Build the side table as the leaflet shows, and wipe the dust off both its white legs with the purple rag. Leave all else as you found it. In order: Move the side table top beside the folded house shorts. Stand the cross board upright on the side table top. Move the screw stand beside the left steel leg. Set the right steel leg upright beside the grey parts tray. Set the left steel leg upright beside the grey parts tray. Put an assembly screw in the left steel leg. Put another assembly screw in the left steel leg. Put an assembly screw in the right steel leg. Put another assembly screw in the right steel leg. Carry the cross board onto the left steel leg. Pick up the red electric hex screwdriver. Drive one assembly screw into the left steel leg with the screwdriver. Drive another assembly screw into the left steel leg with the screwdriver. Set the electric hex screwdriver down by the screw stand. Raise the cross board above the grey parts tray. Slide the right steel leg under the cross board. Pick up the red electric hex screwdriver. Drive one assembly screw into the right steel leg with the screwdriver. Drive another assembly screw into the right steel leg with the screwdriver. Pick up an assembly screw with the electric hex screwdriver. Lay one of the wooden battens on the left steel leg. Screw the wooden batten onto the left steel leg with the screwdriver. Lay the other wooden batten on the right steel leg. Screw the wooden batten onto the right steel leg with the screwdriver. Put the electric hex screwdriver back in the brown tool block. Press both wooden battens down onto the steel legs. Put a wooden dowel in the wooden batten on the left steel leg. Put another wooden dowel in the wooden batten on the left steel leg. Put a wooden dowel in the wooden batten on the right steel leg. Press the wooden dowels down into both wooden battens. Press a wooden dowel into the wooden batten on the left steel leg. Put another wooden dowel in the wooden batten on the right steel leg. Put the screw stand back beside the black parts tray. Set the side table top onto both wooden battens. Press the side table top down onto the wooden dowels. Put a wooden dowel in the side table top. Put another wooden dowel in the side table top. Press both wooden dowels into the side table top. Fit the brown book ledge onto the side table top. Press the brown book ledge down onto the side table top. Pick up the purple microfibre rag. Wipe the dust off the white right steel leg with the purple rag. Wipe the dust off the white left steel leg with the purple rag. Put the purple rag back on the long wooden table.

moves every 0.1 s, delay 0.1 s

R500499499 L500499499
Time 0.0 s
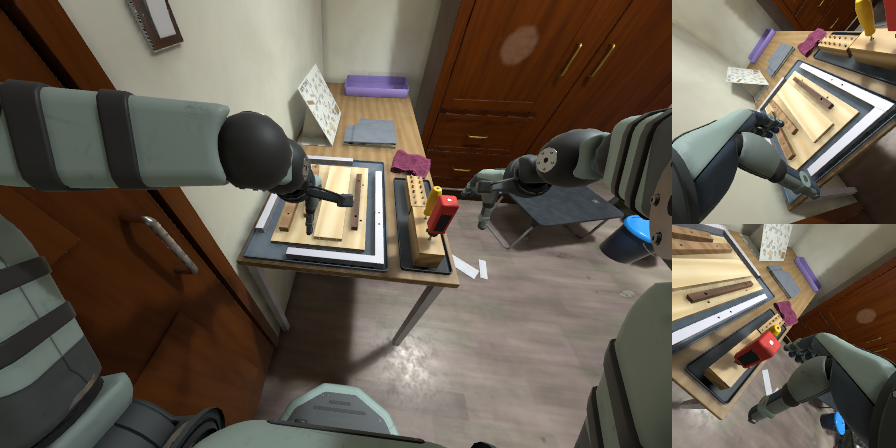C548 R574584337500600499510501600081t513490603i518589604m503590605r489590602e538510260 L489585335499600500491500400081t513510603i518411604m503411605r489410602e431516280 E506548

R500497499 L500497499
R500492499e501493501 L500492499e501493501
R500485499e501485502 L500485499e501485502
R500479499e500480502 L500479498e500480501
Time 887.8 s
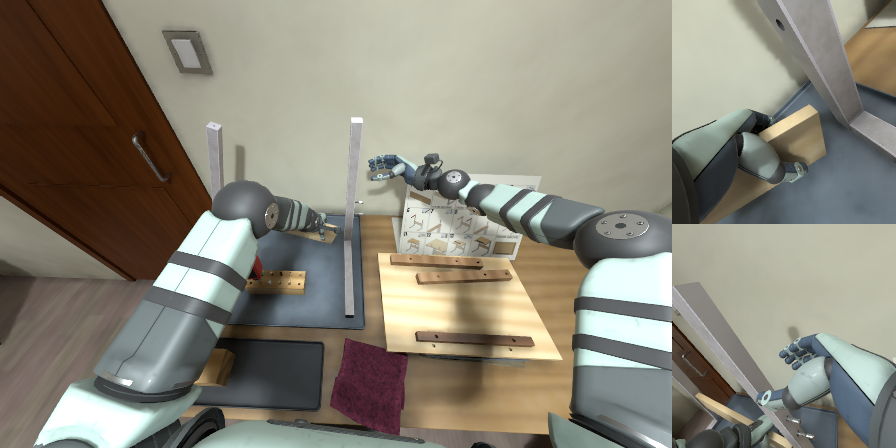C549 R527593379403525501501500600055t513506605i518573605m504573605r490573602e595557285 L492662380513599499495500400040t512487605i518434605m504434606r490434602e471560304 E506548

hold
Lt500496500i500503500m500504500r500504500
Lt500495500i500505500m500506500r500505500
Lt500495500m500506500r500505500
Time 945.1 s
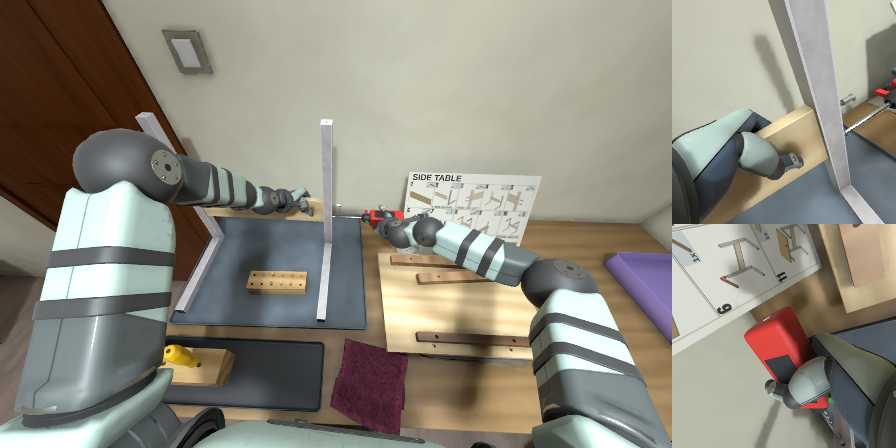C549 R539636382483500599499600500013t512521602i518549603m503545602r490554600e596587286 L483631378545589508494512401009t512478604i517456605m503457605r490457602e447539297 E506548

Rt506541479i499482493m501493497
hold
R490499495
hold
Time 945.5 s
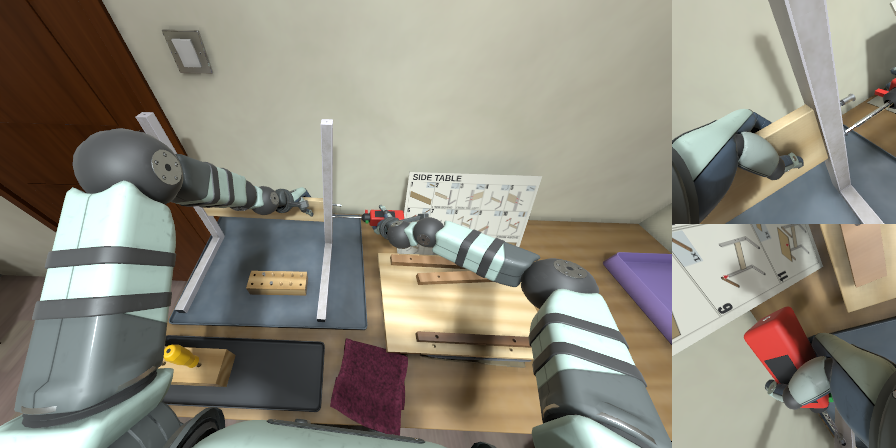C549 R539636382483500599499600500013t512521602i518549603m503545602r490554599e596587287 L483631378545589508494512401009t512478604i517456605m503457605r490457602e447539297 E506548

hold
hold
R490500495
hold
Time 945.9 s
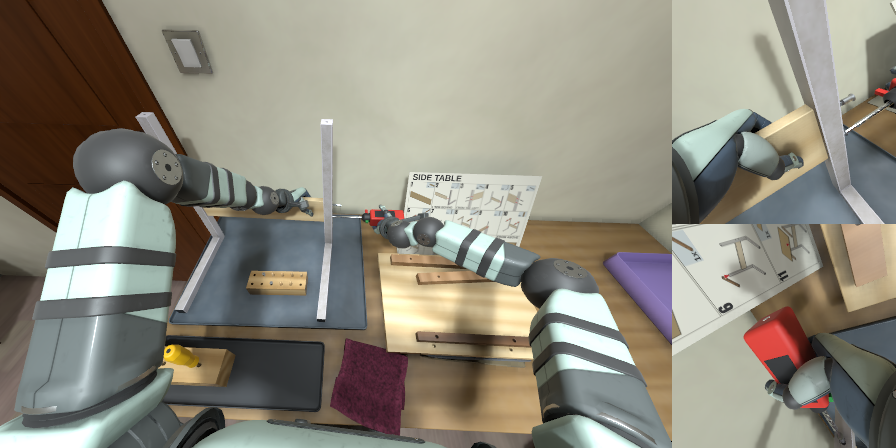C549 R539636383483500599499600500013t512521602i519549603m503545602r490554599e596587287 L483631378545589508494512401009t512478604i517456605m503457605r490457602e447539297 E506548

hold
hold
hold
hold
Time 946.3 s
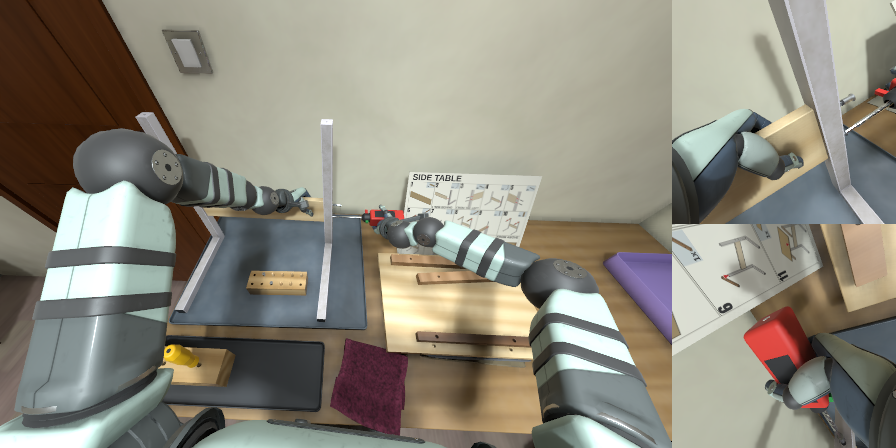C549 R539636383483500599499600500013t512521602i519549603m503545602r490554599e596587287 L483631378545589508494512401009t512478604i517456605m503457605r490457602e447539297 E506548

hold
R489499495
hold
hold
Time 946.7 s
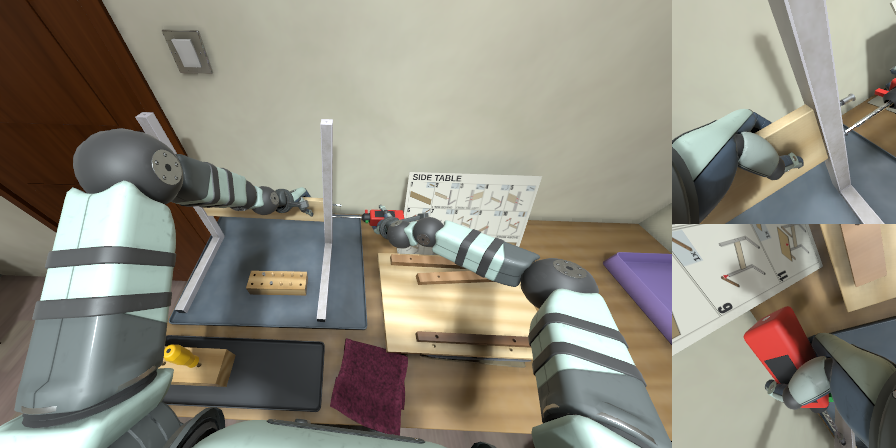C549 R539636383484500599499600500013t513521602i519549603m503545602r490554599e596587287 L483631378545589508494512401009t512478604i517456605m503457605r490457602e447539297 E506548

R489500495
hold
Rt507541479i498481492
hold
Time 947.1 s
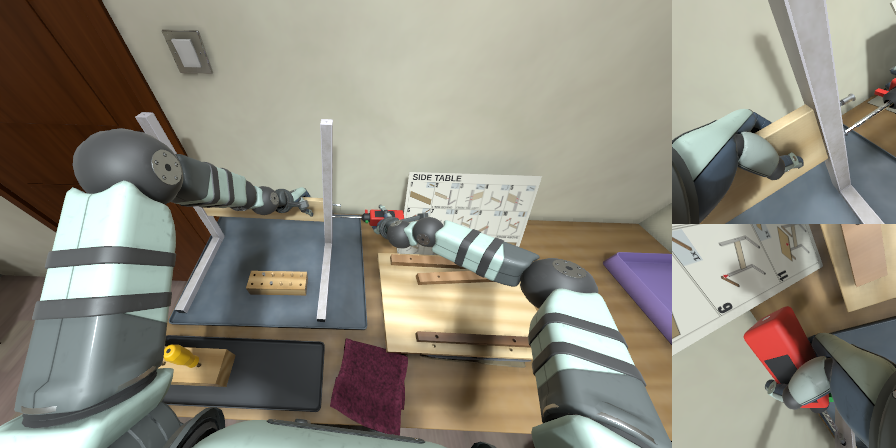C549 R539636383483500599499600500013t513521602i519549603m503545602r490554599e596587287 L483631378545589508494512401009t512478604i517456605m503457605r490457602e447539297 E506548

hold
hold
hold
hold
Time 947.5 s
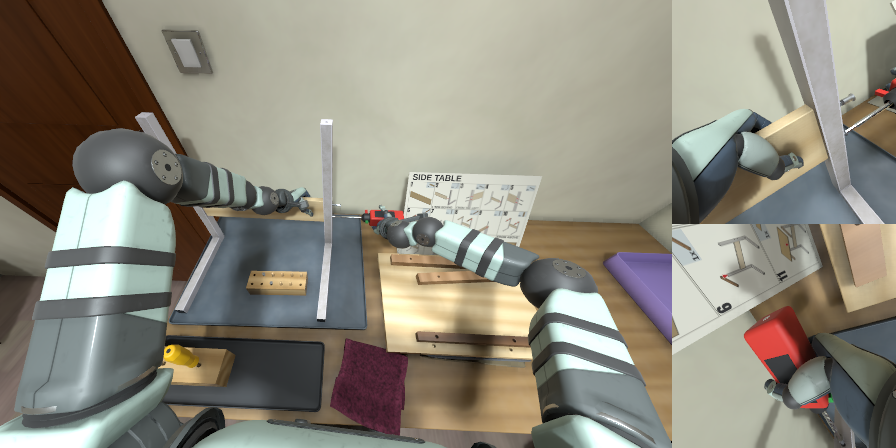C549 R539636382483501599499600499013t514521602i518549603m503545602r490554599e596587287 L483631378545589508494512401009t512478604i517456605m503457605r490457602e447539297 E506548

hold
Lr501505498
hold
hold
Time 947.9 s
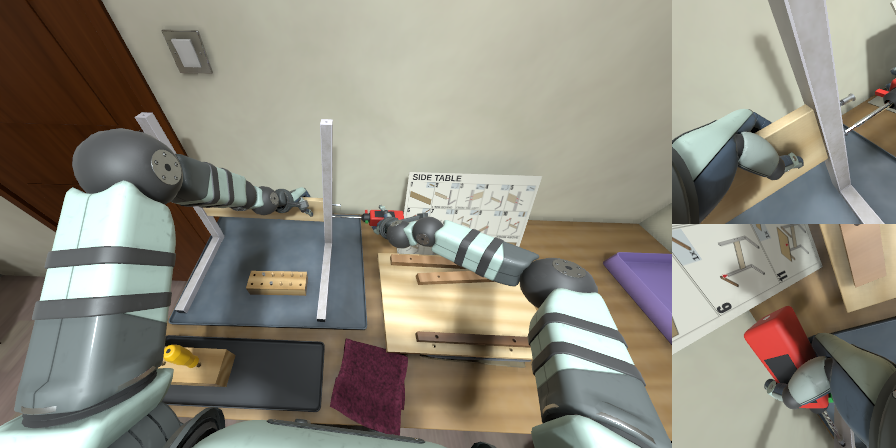C549 R538636382483501599499600499013t514521602i518549603m503545602r490554599e596587287 L483631378545589508494512401009t512478604i517456605m503457605r490456602e447539297 E506548

hold
hold
hold
hold
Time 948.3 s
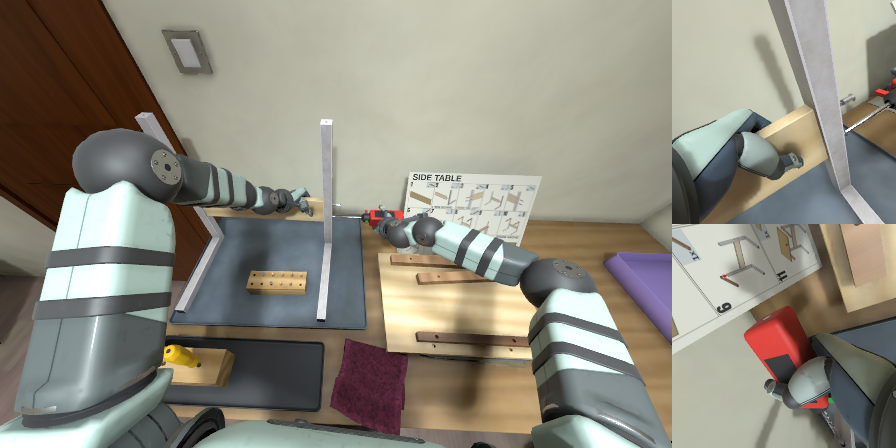C549 R538636382483501599499600499013t514522602i518549603m503545602r490554599e596587287 L483631378545589508494512401009t512478604i517456605m503457605r490456602e447538297 E506548

hold
hold
hold
Rt504541479
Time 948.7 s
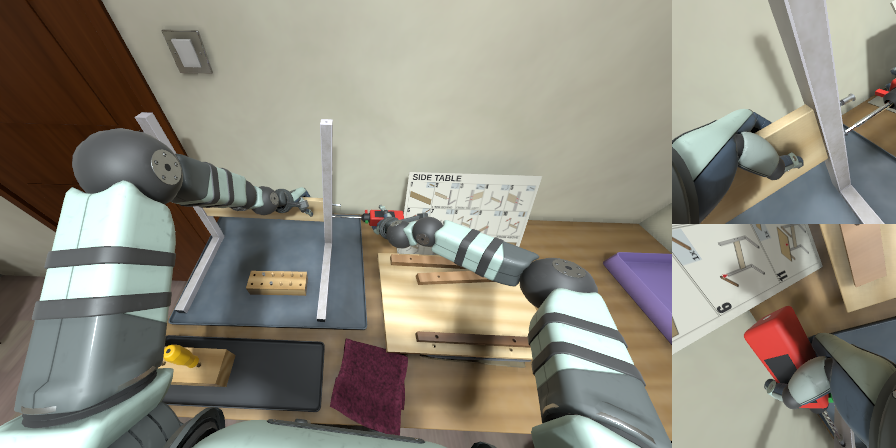C549 R538636382483501599499600499013t514521602i518549603m503545602r490554599e596587287 L483631378545589508494512401009t512478604i517456605m503457605r490456602e447538297 E506548

hold
hold
hold
hold
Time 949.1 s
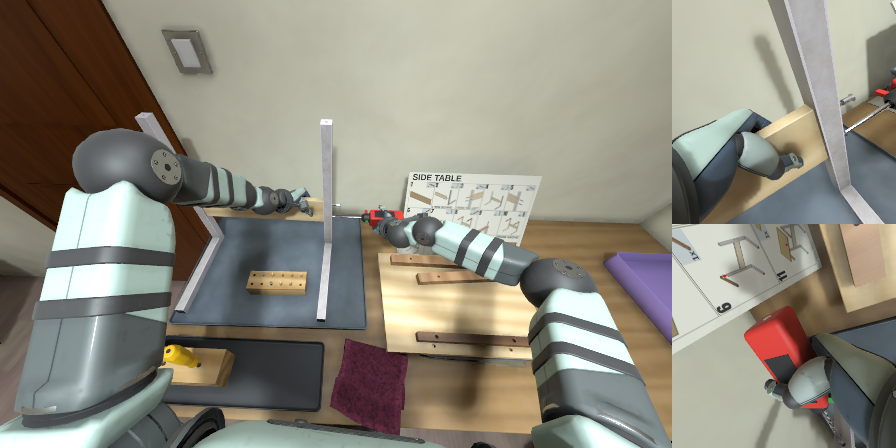C549 R538636382483501599499600499013t513522602i518549603m503545602r490554599e595587287 L483631378545589508494512401009t512478604i517456605m503457605r490456602e447538297 E506548

hold
hold
hold
hold
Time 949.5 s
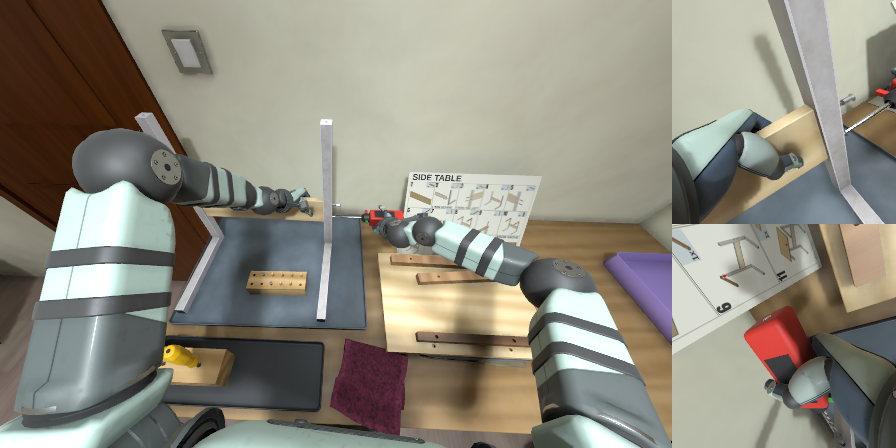C549 R538636382483501599499600499013t513522602i518549603m503545602r490554599e595587287 L483631378545589508494512401009t512478604i517456605m503457605r490456602e447538297 E506548

hold
hold
hold
hold
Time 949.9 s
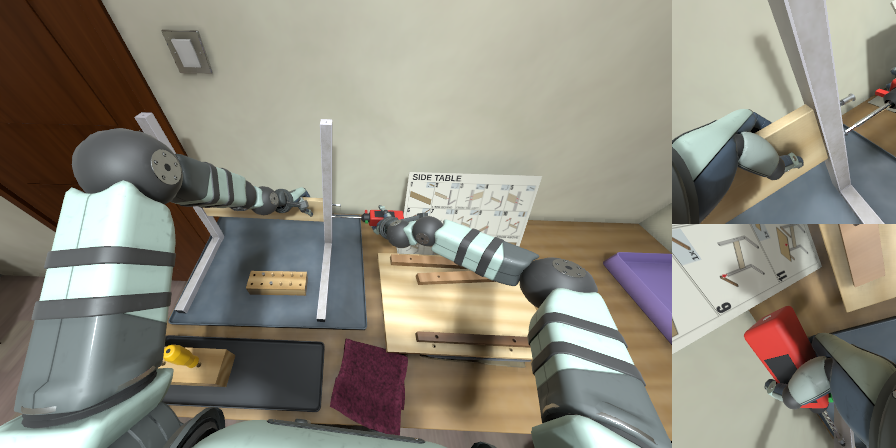C549 R538636382483501599499600499013t513522602i518549603m503545602r490554599e595587287 L482631378545589508494512401009t512478604i517456605m503457605r490456602e447538297 E506548

R494498496 L508498498497500498500
R498499495 L506498500494500498500
R501499495 L505499501493499498500t510451467
R503500496 L504499501493499498500
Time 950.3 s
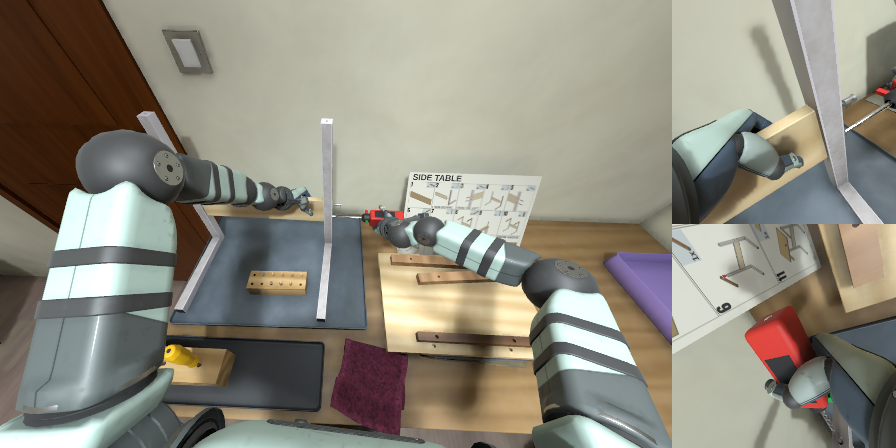C549 R539636382483501599499600498013t513522602i518549603m503546603r490554600e596587287 L483631379545589501494505400009t512478604i517456605m503457605r490456602e448539298 E506548

R504500497 L503499501495499498500
R504499497
L503498499499499499500
hold
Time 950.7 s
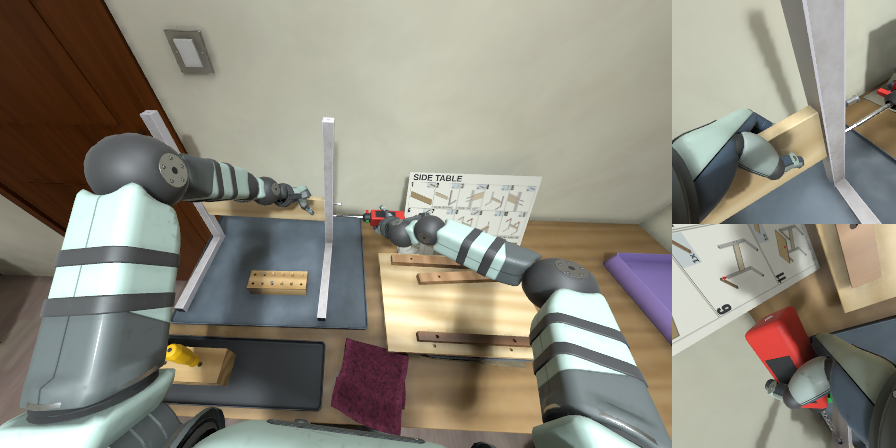C549 R540636382484502599499600497013t513522602i518549603m503546603r490554600e597586287 L484631380546589497494500400009t513478604i517456605m503457605r490456602e449540299 E506548

hold
hold
R501499497
hold
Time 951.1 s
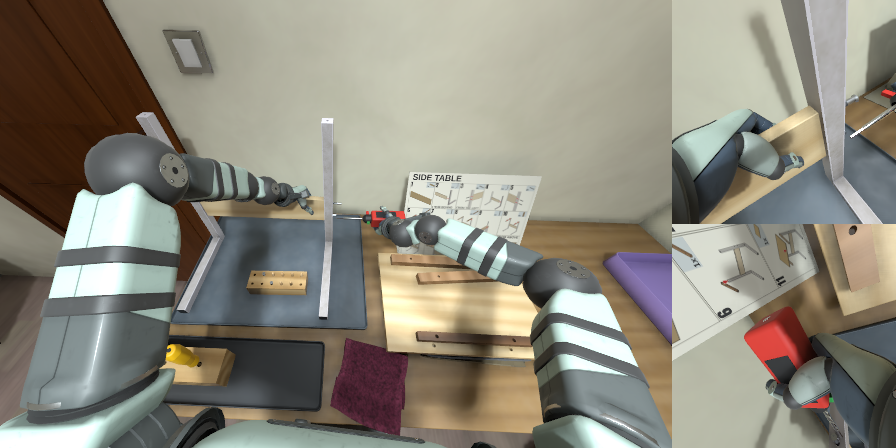C549 R540637382483504598499600496013t512522602i518550603m503546603r490554599e597586286 L483631380546589498494500400009t513478604i517456605m503457605r490456602e448540298 E506548

hold
hold
hold
hold
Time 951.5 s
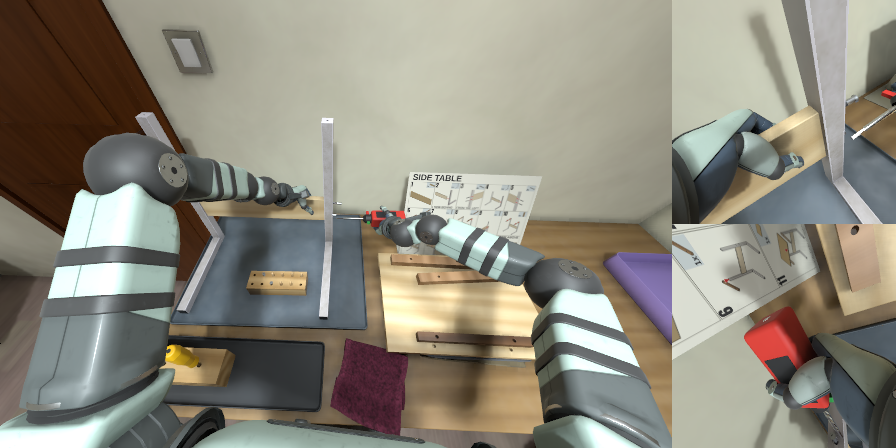C549 R540636382482504598499600496013t512522602i518550603m503546603r490554599e597586286 L483631380546589498494500400009t513478604i517456605m503457605r490456602e448540298 E506548

hold
R502499497
hold
hold
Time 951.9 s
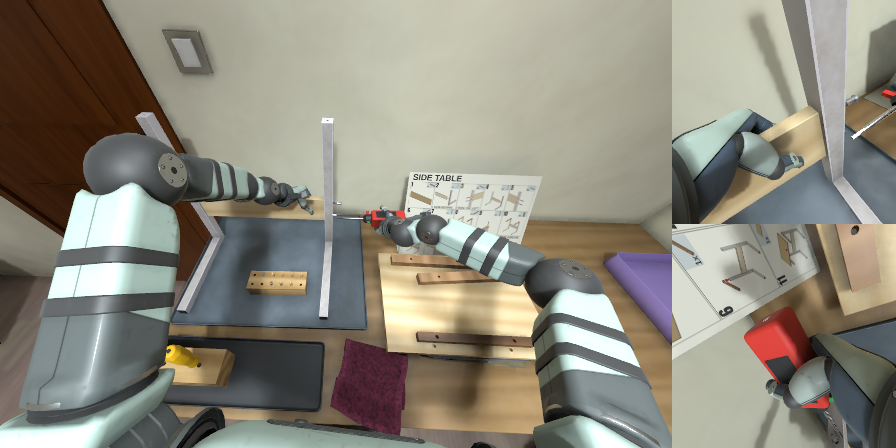C549 R540636382482503598499600496013t512522602i518550603m503546603r490554599e597586286 L483631380546589498494500400009t512478604i517456605m503457605r490456602e448540298 E506548

R501499497
hold
hold
hold
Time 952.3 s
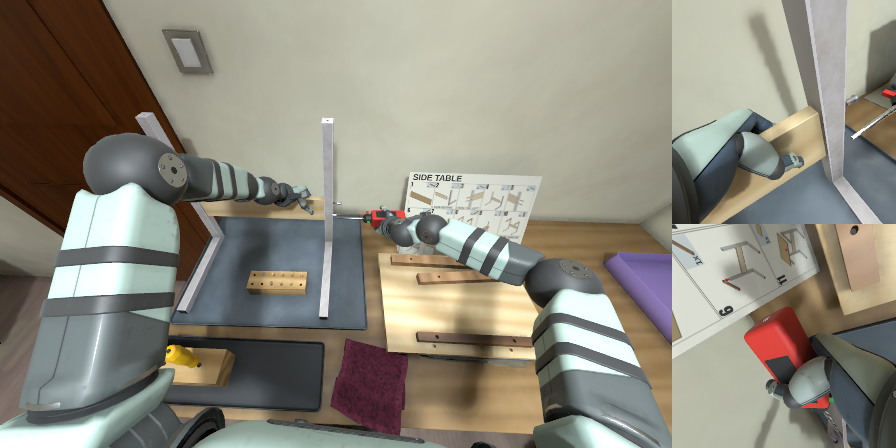C549 R540636382482503598499600496013t512522602i518550603m503546603r490554599e597586286 L483631380546589498494500400009t512478604i517456605m503457605r490456602e448540298 E506548

hold
hold
hold
R502500495
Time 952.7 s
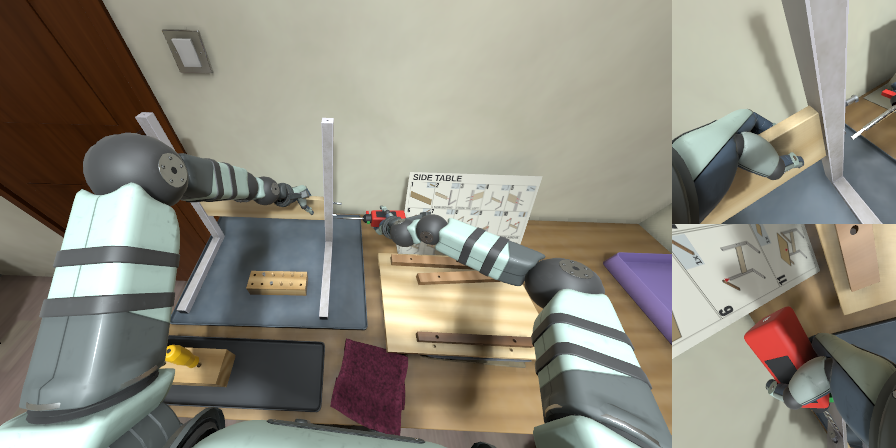C549 R540636382482503598499600496013t512522602i518550603m503546603r490554599e597586286 L483631380546589498494500400009t512478604i517456605m503457605r490456602e448540298 E506548

R502502492
R499506486501501500500
R494509480503501500500i499480491r500495498
R487513478505501500500
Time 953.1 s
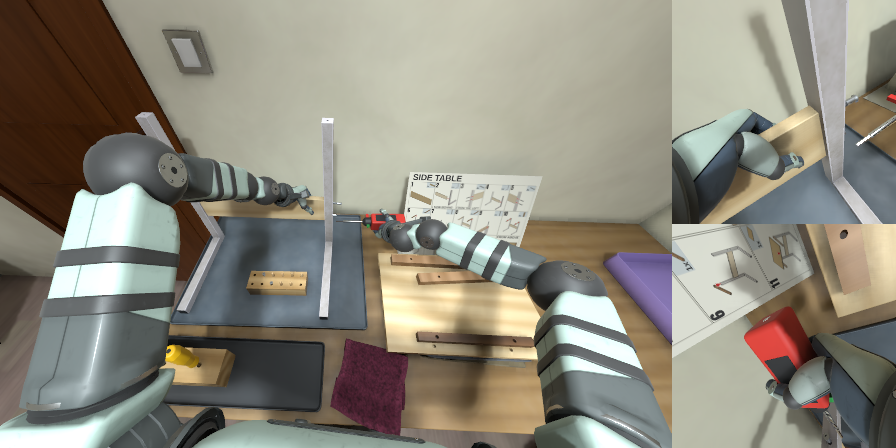C549 R539638378483502598499600498013t512522602i518550603m503546603r490554599e598587285 L483631380546589498494500400009t512478604i517456605m503457605r490456602e448540298 E506548

R481515479505502500500
R476514482504501500500i500481492
R473512487503501500500
R470508493
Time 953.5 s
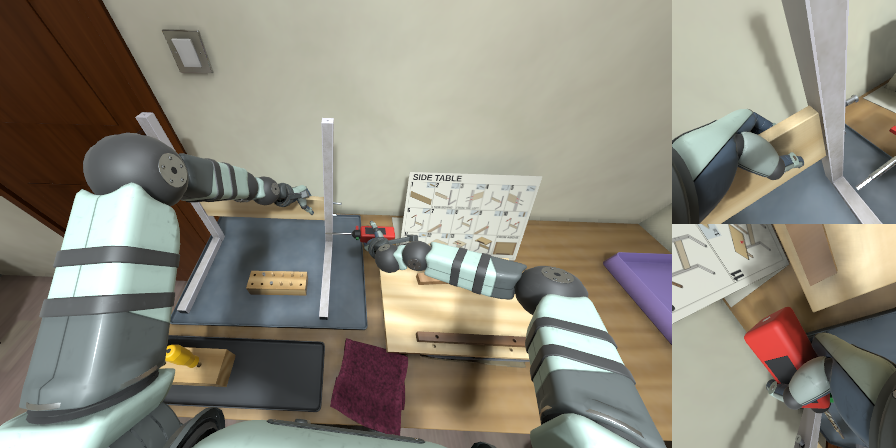C549 R528644370485495599498600505012t512522601i519549603m503546602r489554599e594593287 L483631380546589498494500400009t513478604i517456605m503457605r490456602e448540298 E506548

R469506497501500500500i498480491
R470504499
R473504500
R480502503
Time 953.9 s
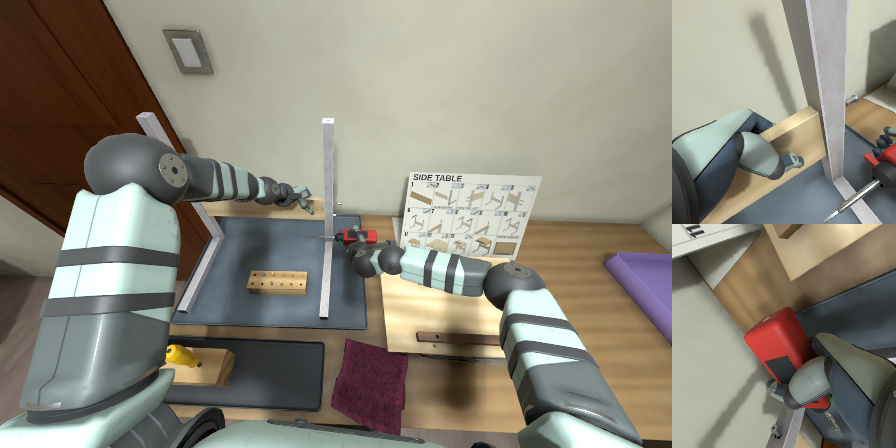C549 R516646370485494599498600506012t511523601i517549603m503546602r489554599e585595290 L483631380546589498494500400009t513478604i517456605m503457605r490456602e448540298 E506548

R488501506i500481492r501495499
R495500507
R500499506
R502499505
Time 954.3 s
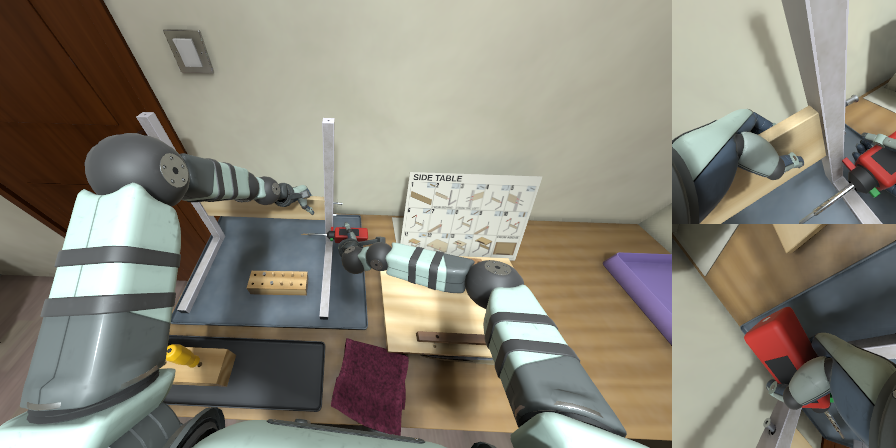C549 R511647374485494599499600506012t511523601i517550603m503546602r490553599e578597292 L484631380546589498494500400009t513478604i517456605m503457605r490456602e449540298 E506548

R502498504
R502498503
hold
hold
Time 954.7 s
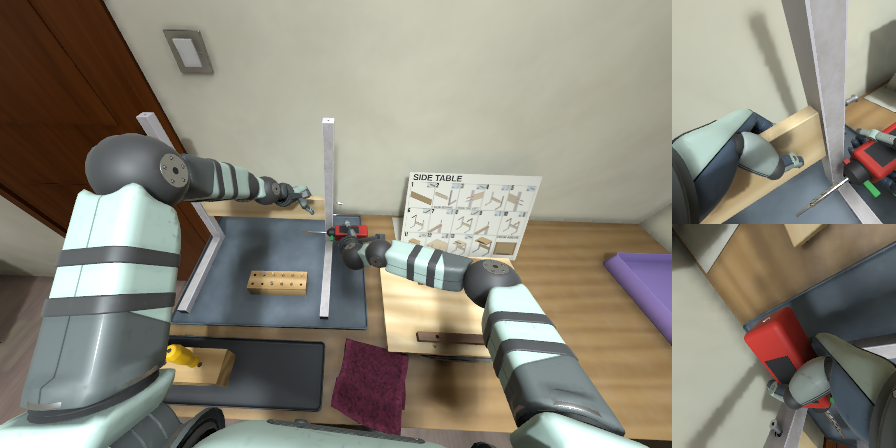C549 R511647376485494599498600506012t511523601i517550603m503546602r490553599e577596292 L484631380546589498494500400009t513478604i517456605m503457605r490456602e449540298 E506548

Rt508540479
hold
hold
hold
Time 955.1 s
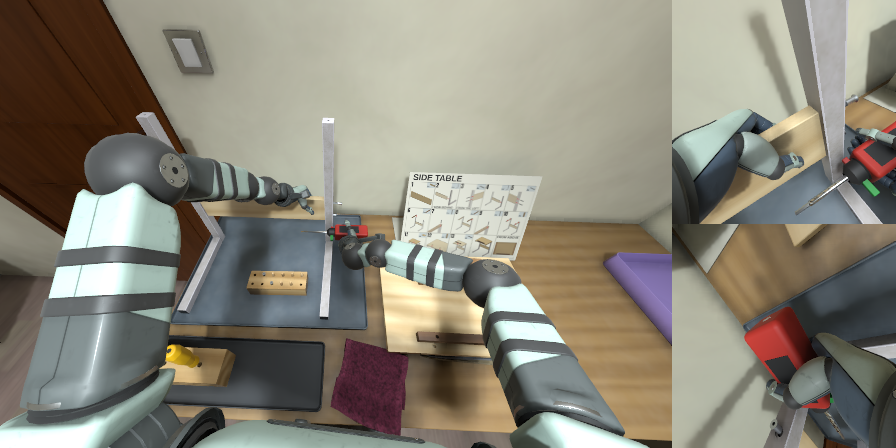C549 R511647376485494599498600506012t512523601i517550603m503545602r490553599e577596292 L484631380546589498494500400009t513478604i517456605m503457605r490456602e448540298 E506548

hold
hold
Li499522487r500505497
hold
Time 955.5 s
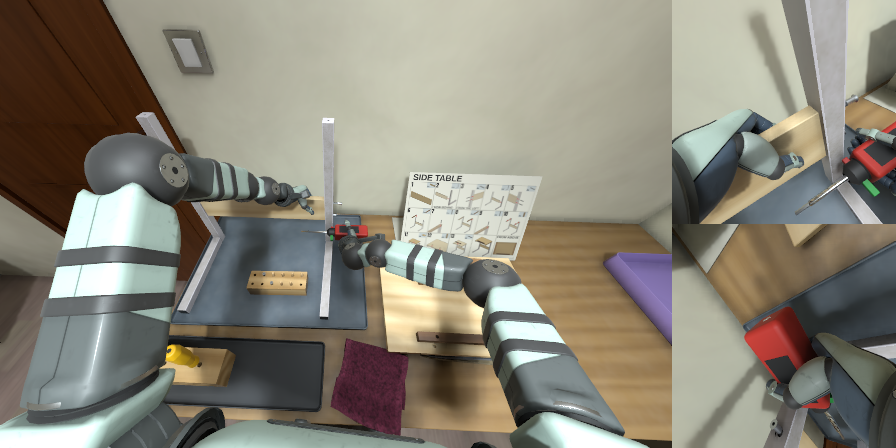C549 R511647376485494599498600506012t512523601i517550603m503545602r490553599e577596292 L484631380546589498494500400009t513478604i517456605m503457605r490456602e448540298 E506548

hold
hold
Lr500504498
hold
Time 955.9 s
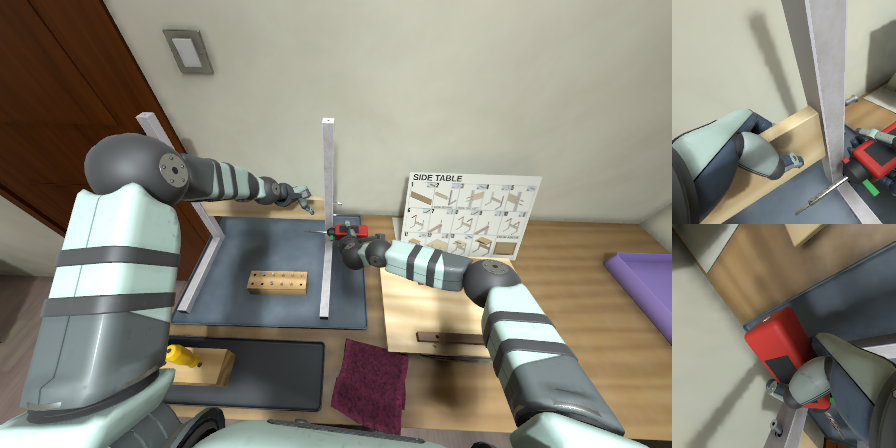C549 R511647376485494599498600506012t512523601i517550603m503545602r490553599e577596292 L484631380546589498494500400009t512478604i517456605m503457605r489456602e448540298 E506548

hold
hold
hold
hold
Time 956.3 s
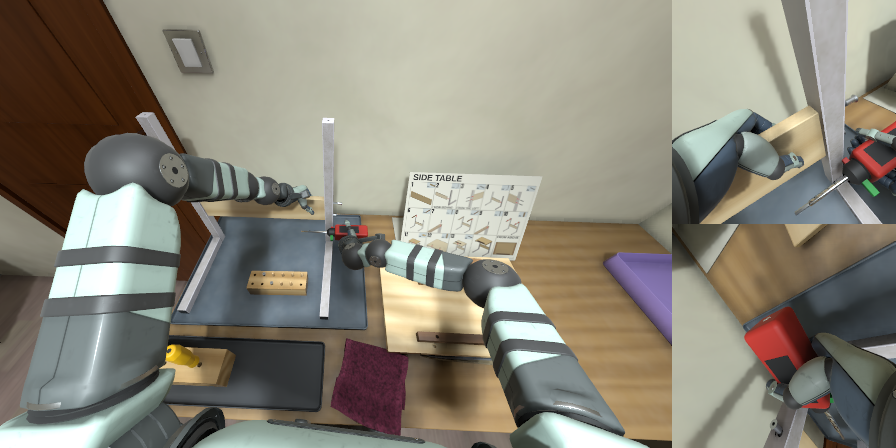C549 R511647376485494599498600506012t512523601i517550603m503545602r490553599e577596292 L484631380546589498494500400009t512478604i517456605m503457605r489456602e448540298 E506548

hold
hold
hold
R503499495
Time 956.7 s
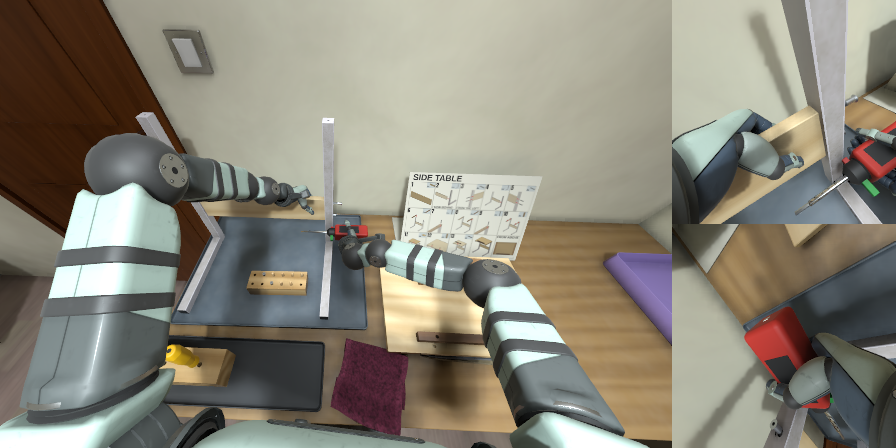C549 R511647376485494599498600506012t512523601i517550603m503545602r490553599e577596292 L484631380546589498494500400009t512478604i517456605m503457605r489456602e448540298 E506548

R507499492
R515498489
R524495488
R532493492
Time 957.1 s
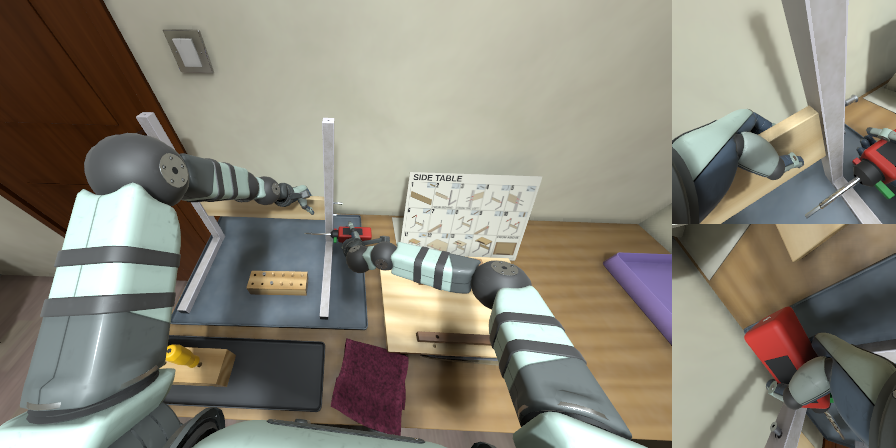C549 R517646373485494599498600505012t512523601i517550603m503545602r490553599e584596291 L484631380546589498494500400009t512478604i517456605m503457605r489456602e449540298 E506548

R537491497
R539490500
R538489502
R536488506
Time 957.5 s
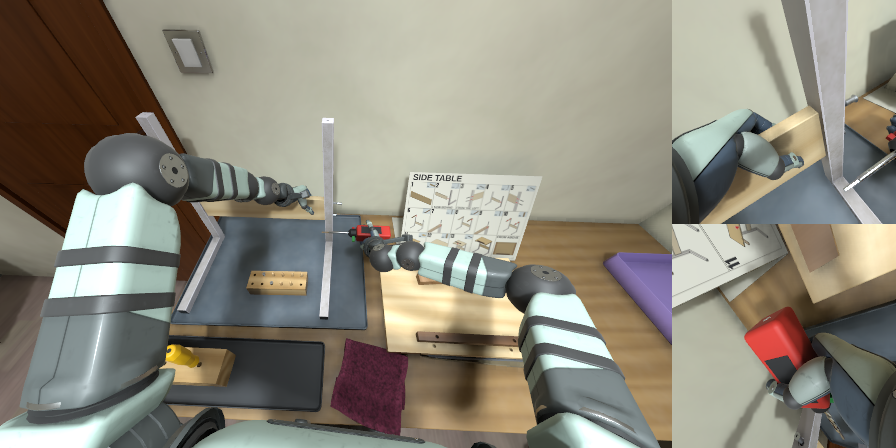C549 R532642373485494599498600505012t512523601i517550603m503545602r490553599e596591286 L483631380546589498494500400009t512478604i517456605m503457605r489456602e448540298 E506548

R532487510500501500500
R526486515
R518486517500501500500
R509490513
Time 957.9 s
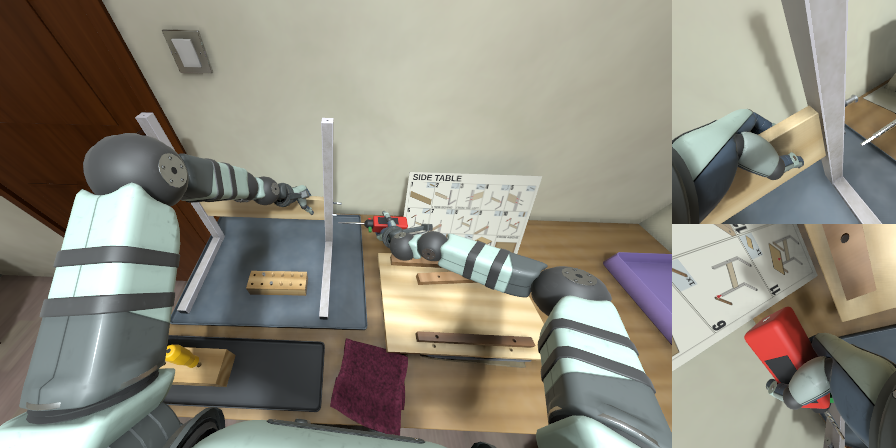C549 R542637379486494599498600506012t512523601i517550603m503545602r490553599e600589284 L483631380546589498494500400009t512478604i517456605m503457605r489456602e448540298 E506548

R503495507
R501498501499500500500
hold
hold
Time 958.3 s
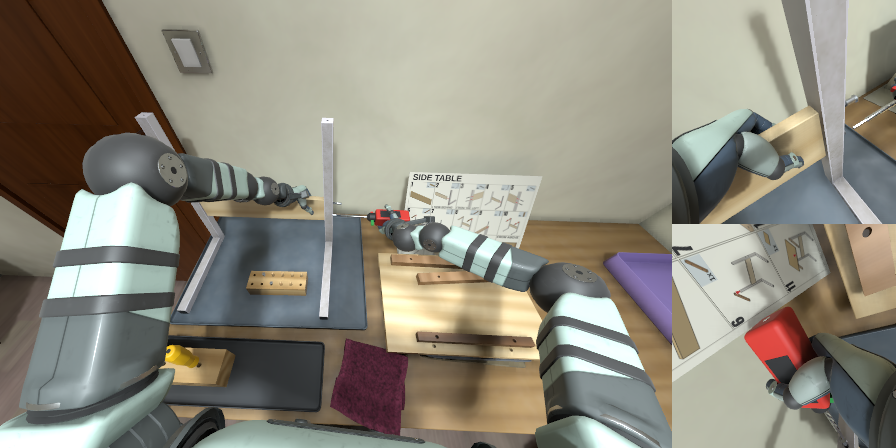C549 R544635382487495599498600505012t512523601i517550603m503545602r490553599e599587284 L483631380546589498494500400009t512478604i517456605m503457605r489456602e448540298 E506548

hold
hold
hold
hold
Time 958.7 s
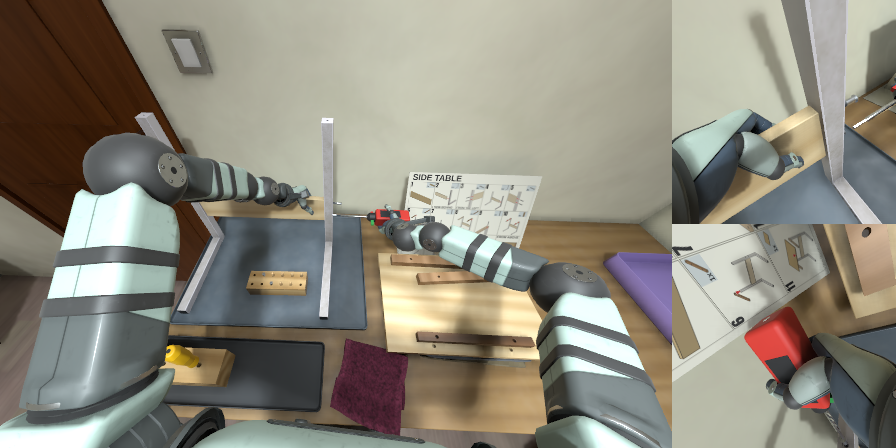C549 R543635382487495599498600505012t512523601i517550603m503545602r490553599e599587285 L483631380546589498494500400009t512478604i517456605m503457605r489456602e448540298 E506548

hold
hold
hold
hold
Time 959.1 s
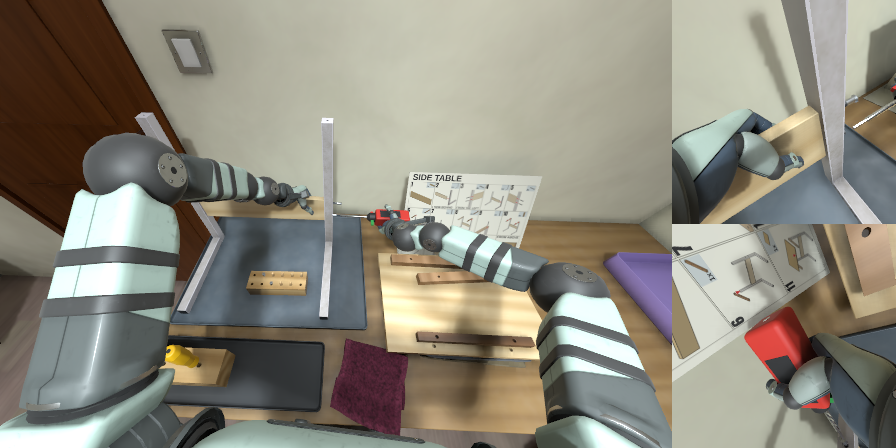C549 R543635382487495599498600505012t512523601i517550603m503545602r490553599e599587285 L483631380546589498494500400009t512478604i517456605m503457605r489456602e448540298 E506548

hold
R500500498
R498500498500501500500
R498500498
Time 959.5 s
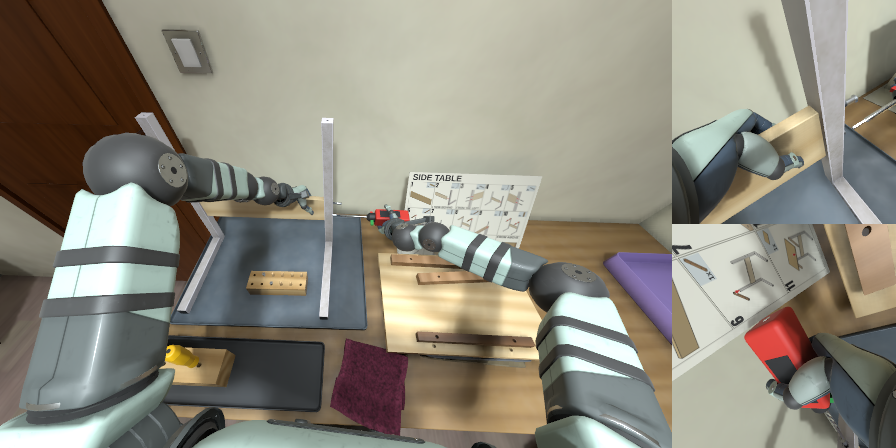C549 R543635383487495599498600505012t512523601i517550603m503545602r490553599e599587285 L483631380546589498494500400009t512478604i517456605m503457605r489456602e448540298 E506548

R498499498
R498499498 Lt509451468i499521488m502523482r501504499
R498499498
R499499498500501499500t508540479i500480491r499496499
